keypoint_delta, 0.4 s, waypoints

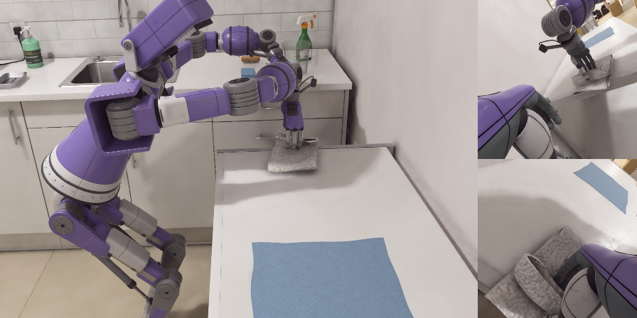R 165 671 1465, -1 96 29, 4 29 -96, 40, tips 15 18 124, 22 74 125, 4 72 125, -13 73 122. L 157 598 1762, 13 97 -23, -47 26 84, 45, tips 15 -17 125, 21 -77 126, 4 -77 125, -12 -77 121. Camera 712, -1 45 89, 100 3 0

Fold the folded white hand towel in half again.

R502501514499484526500500516t500499500i498506499m499505500r501504500 L500501500497501504502499496t500500500i500501500m500500500r500500500
